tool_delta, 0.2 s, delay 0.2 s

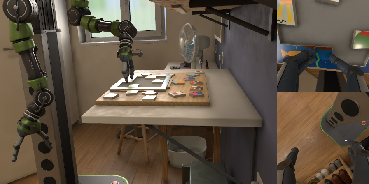R -465 489 1017, -7 99 11, 72 -3 70, 126, tips 0 -75 146, 12 74 147, -12 74 147. L -65 255 1293, 2 100 7, -22 7 -97, 33, tips 0 24 145, 12 -25 147, -12 -25 147. Base. Camera 1166, -1 25 97, 100 5 0

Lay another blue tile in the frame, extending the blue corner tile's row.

R500500500i500500500m500500500 L500500500500500500503t500504501i500498500m500498500 B500500500
